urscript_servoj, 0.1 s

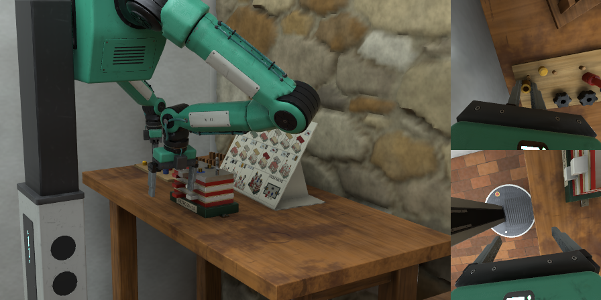R joints 48 32 -116 130 -153 72 22, 198 -64 946, -1 19 -98, 100 0 -1, 110. L joints 47 56 -89 42 103 -49 -40, 513 684 848, 1 -1 -100, -35 -94 0, 20. Torso joints 898. Base. Camera -639 -1700 1457, 51 83 -21, 85 -53 0
servoj([0.8315, 0.5606, -2.0309, 2.2703, -2.6721, 1.2635, 0.3840]) # right
rq_move(1) # right
servoj([0.8260, 0.9815, -1.5562, 0.7268, 1.7958, -0.8557, -0.6990]) # left
rq_move(208) # left
set_torso([0.898])
set_base([0.000, 0.000, 0.0000])

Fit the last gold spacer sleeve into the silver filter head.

servoj([0.8309, 0.5608, -2.0314, 2.2706, -2.6735, 1.2638, 0.3845]) # right
rq_move(0) # right
servoj([0.8550, 1.0381, -1.5657, 0.8269, 1.7560, -0.8680, -0.6324]) # left
rq_move(254) # left
set_base([0.000, 0.000, -0.0001])
